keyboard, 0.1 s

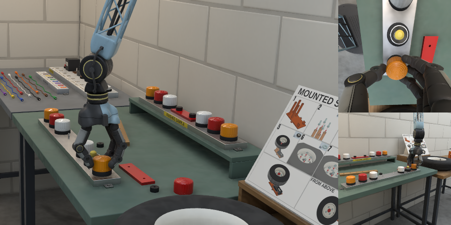R -177 535 1553, 5 100 2, 90 -6 43, 49, tips 0 -32 175, 30 26 177, 0 40 179, -30 24 176. Camera 1448, 1 24 97, 100 -5 0

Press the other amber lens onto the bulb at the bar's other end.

> f3 x15
